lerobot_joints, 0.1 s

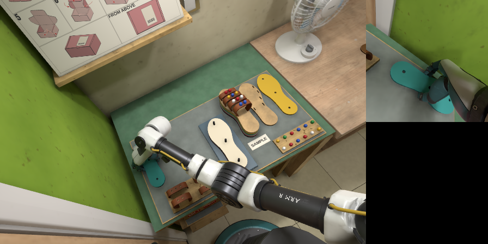R joints 47 -5 47 29 -75 -62, 620 -90 27, 1 0 -100, 47 88 1, 53, tips 16 11 125, 23 78 126, 7 80 125, -9 40 60, -21 40 54. Torso joints 451. Base. Camera 214 -26 896, 40 -29 -87, -80 -58 -17
{"j1.pos": 47.4, "j2.pos": -4.6, "j3.pos": 47.0, "j4.pos": 29.1, "j5.pos": -75.2, "j6.pos": -61.9, "grip.pos": 56, "thumb_x.pos": 15.5, "thumb_y.pos": 10.9, "thumb_z.pos": 124.6, "index_x.pos": 23.4, "index_y.pos": 78.4, "index_z.pos": 125.6, "middle_x.pos": 6.7, "middle_y.pos": 80.3, "middle_z.pos": 125.4, "ring_x.pos": -9.4, "ring_y.pos": 39.8, "ring_z.pos": 59.8, "little_x.pos": -21.0, "little_y.pos": 39.5, "little_z.pos": 53.8, "t1.pos": 450.6, "forward.pos": 0.0, "left.pos": 0.0, "turn_left.pos": 0.0}

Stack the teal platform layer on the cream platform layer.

{"j1.pos": 47.0, "j2.pos": -4.7, "j3.pos": 48.2, "j4.pos": 29.0, "j5.pos": -76.1, "j6.pos": -61.4, "grip.pos": 40, "thumb_x.pos": 15.5, "thumb_y.pos": 26.5, "thumb_z.pos": 123.1, "index_x.pos": 23.4, "index_y.pos": 70.8, "index_z.pos": 124.6, "middle_x.pos": 6.7, "middle_y.pos": 73.8, "middle_z.pos": 124.4, "ring_x.pos": -9.4, "ring_y.pos": 39.8, "ring_z.pos": 57.8, "little_x.pos": -20.7, "little_y.pos": 39.8, "little_z.pos": 52.2, "t1.pos": 450.5, "forward.pos": 0.1, "left.pos": 0.1, "turn_left.pos": 0.0}
